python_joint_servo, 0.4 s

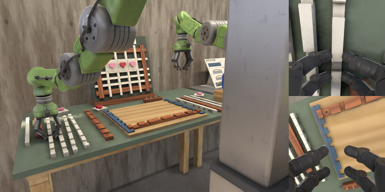R joints 15 9 82 23 117 151 29, 555 -323 1105, 0 0 -100, 29 96 0, 23, tips 18 -20 146, 18 19 147, -18 19 147, -18 -19 147. L joints 20 36 8 43 147 106 36, 596 384 859, 0 0 -100, 0 100 0, 10, tips 18 13 146, 18 -13 146, -18 -13 145, -18 13 146. Torso joints 807. Base. Camera -275 391 1210, 85 -47 -24, -49 -87 -3
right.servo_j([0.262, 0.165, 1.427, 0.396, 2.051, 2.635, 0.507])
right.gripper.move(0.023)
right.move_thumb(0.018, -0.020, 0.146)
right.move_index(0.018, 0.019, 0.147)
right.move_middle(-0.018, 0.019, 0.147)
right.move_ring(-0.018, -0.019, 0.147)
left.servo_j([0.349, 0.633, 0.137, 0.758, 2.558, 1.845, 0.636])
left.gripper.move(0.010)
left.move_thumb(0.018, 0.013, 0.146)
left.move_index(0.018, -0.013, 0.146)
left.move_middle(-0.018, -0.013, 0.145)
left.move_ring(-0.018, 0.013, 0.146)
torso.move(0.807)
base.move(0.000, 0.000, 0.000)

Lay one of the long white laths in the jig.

right.servo_j([0.262, 0.164, 1.428, 0.396, 2.051, 2.635, 0.506])
right.move_thumb(0.018, -0.020, 0.147)
left.servo_j([0.349, 0.600, 0.190, 0.799, 2.517, 1.929, 0.595])
left.gripper.move(0.000)
left.move_thumb(0.018, -0.005, 0.137)
left.move_index(0.018, 0.014, 0.132)
left.move_middle(-0.018, 0.011, 0.133)
left.move_ring(-0.018, -0.013, 0.133)
